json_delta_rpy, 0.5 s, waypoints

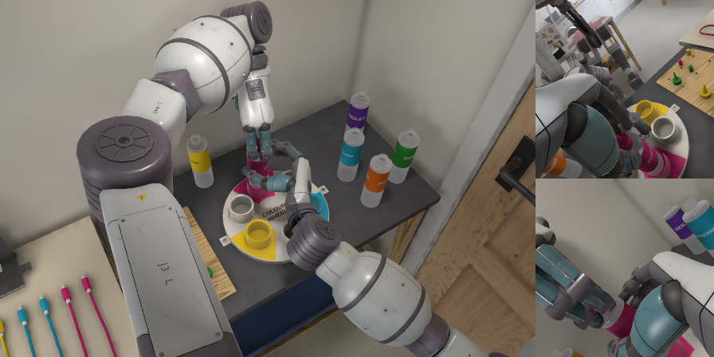R 771 124 936, 73 66 -20, 67 -74 -1, 59, tips 22 18 153, 34 97 154, 9 97 154. L 781 136 989, -1 0 -100, 100 9 -1, 34, tips 26 -31 153, 33 -85 154, 9 -86 153. Base. Camera 129 215 1757, 58 -10 -81, -18 -98 -1

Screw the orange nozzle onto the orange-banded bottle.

{"right": {"position": {"x": -0.6, "y": -0.5, "z": 0.9}, "rotation": {"roll": -0.1, "pitch": 0.1, "yaw": 0.3}, "grip": 0.53, "thumb": {"thumb_x": 0.3, "thumb_y": -1.5, "thumb_z": 0.5}, "index": {"index_x": 0.0, "index_y": 2.7, "index_z": 0.0}, "middle": {"middle_x": 0.3, "middle_y": 1.8, "middle_z": 1.0}}, "left": {"position": {"x": 0.1, "y": 0.2, "z": -0.8}, "rotation": {"roll": 0.1, "pitch": 0.0, "yaw": 0.2}, "grip": 0.30, "thumb": {"thumb_x": -3.9, "thumb_y": 1.4, "thumb_z": 0.7}, "index": {"index_x": 0.5, "index_y": -1.5, "index_z": 1.2}, "middle": {"middle_x": 0.0, "middle_y": 0.0, "middle_z": 1.0}}, "base": {"forward": 0.2, "left": -0.3, "turn_left": 0.0}}
